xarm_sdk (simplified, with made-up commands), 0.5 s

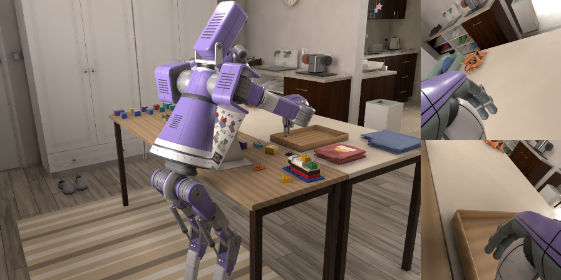R 600 -69 888, 0 0 -100, 87 50 0, 44, tips 15 18 124, 24 76 126, 7 76 126, -10 40 66. L 702 289 1114, 0 0 -100, -91 -41 0, 43, tips 15 -17 124, 24 -75 125, 6 -75 125, -10 -40 66. Base. Camera -1141 -1191 1498, 68 67 -30, 69 -72 -3
right.set_servo_cartesian([599.5, -69.3, 888.2, -180.0, -0.2, 120.0])
right.set_gripper_position(388)
right.move_thumb(15.1, 17.6, 124.4)
right.move_index(23.7, 76.4, 125.6)
right.move_middle(6.5, 76.3, 125.6)
right.move_ring(-9.9, 40.5, 66.0)
left.set_servo_cartesian([702.1, 289.3, 1114.4, 179.9, -0.1, -65.5])
left.set_gripper_position(381)
left.move_thumb(15.1, -17.4, 124.1)
left.move_index(23.7, -75.4, 125.1)
left.move_middle(6.2, -75.5, 124.8)
left.move_ring(-10.1, -40.4, 66.1)
base.move(0.0, 0.0, 0.0)

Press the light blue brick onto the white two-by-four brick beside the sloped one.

right.set_servo_cartesian([579.2, -35.9, 887.4, -180.0, -0.2, 126.3])
right.set_gripper_position(563)
right.move_thumb(15.1, 5.5, 124.4)
right.move_index(23.7, 88.4, 125.6)
right.move_middle(6.5, 88.5, 125.6)
right.move_ring(-9.8, 40.5, 65.6)
left.set_servo_cartesian([702.2, 289.2, 1114.3, 179.8, -0.1, -65.5])
left.set_gripper_position(385)
left.move_thumb(15.2, -17.5, 124.1)
left.move_index(23.6, -76.2, 125.0)
left.move_middle(6.2, -76.2, 124.7)
left.move_ring(-10.1, -40.4, 65.9)
